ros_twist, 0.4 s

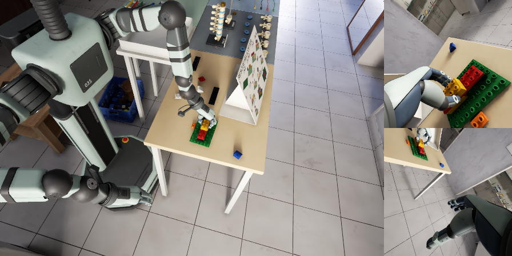R 453 -292 151, 0 0 -100, 82 57 0, 81, tips 13 -10 103, 18 89 104, 3 90 105, -11 90 102. L 526 170 47, 0 2 -100, -100 -10 0, 25, tips 13 -18 104, 20 -56 105, 5 -56 104, -8 -36 47. Base. Camera 708 -436 908, -22 53 -82, 91 42 3

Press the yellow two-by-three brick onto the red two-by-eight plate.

right_twist: {linear: {x: -0.001, y: 0.000, z: 0.000}, angular: {x: 0.00, y: 0.00, z: 0.00}}
right_gripper: {position: 0.081}
right_thumb: {thumb_x: 0.000, thumb_y: 0.000, thumb_z: 0.000}
right_index: {index_x: 0.000, index_y: 0.000, index_z: 0.000}
right_middle: {middle_x: 0.000, middle_y: 0.000, middle_z: 0.000}
right_ring: {ring_x: 0.000, ring_y: 0.000, ring_z: 0.000}
left_twist: {linear: {x: 0.007, y: 0.000, z: 0.005}, angular: {x: 0.00, y: 0.00, z: 0.00}}
left_gripper: {position: 0.010}
left_thumb: {thumb_x: 0.000, thumb_y: 0.000, thumb_z: 0.000}
left_index: {index_x: 0.000, index_y: 0.000, index_z: 0.000}
left_middle: {middle_x: 0.000, middle_y: 0.000, middle_z: 0.000}
left_ring: {ring_x: 0.000, ring_y: 0.000, ring_z: 0.000}
cmd_vel: {linear: {x: 0.000, y: 0.000}, angular: {z: 0.000}}
